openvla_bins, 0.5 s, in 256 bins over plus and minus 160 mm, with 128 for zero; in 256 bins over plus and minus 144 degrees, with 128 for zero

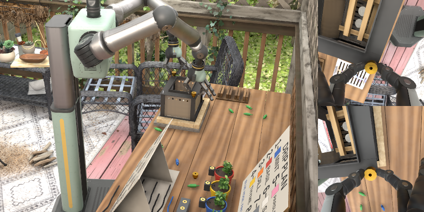R 177 -67 2067, -7 80 60, 93 26 -25, 19, tips 0 -20 144, 23 98 133, 0 17 145, -23 98 133. L 84 -189 2293, 4 94 34, -100 2 5, 19, tips 0 20 145, 23 -101 131, 0 -17 146, -23 -100 131. Base. Camera 1113, 2 -88 -47

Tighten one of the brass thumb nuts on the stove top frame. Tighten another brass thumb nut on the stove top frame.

127 129 128 125 166 156 7 128 135 125 128 123 132 128 119 122 128 122 132 128 128 127 130 171 144 6 128 125 128 128 134 133 128 131 127 128 135 133 128 128 128
